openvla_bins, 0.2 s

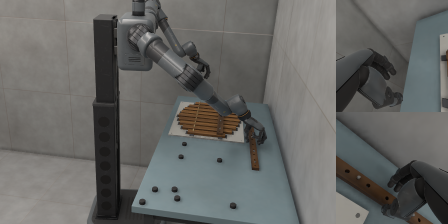R 424 141 1761, -4 92 38, 99 10 -14, 39, tips 16 19 124, 26 74 125, 6 74 125, -13 40 66. L 221 -226 2295, -5 93 37, -86 15 -48, 40, tips 17 -18 124, 26 -75 124, 6 -75 125, -13 -40 66. Base. Camera 814, 4 -92 -38

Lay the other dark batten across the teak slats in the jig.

127 136 131 128 128 128 86 129 132 128 128 125 128 128 125 128 128 128 128 128 128 128 128 128 128 105 128 128 128 128 128 128 128 128 128 128 128 128 128 128 128
